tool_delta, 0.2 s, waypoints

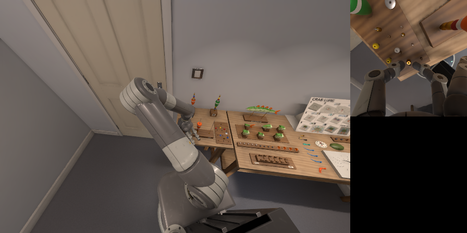R 73 824 506, 0 100 0, 73 0 -68, 18, tips 0 -21 176, 30 124 157, 0 20 178, -30 125 157. Camera 871, 0 77 64, 100 0 0

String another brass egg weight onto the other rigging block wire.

R500500508500500500501t500499500i500501500m500500500r500501500
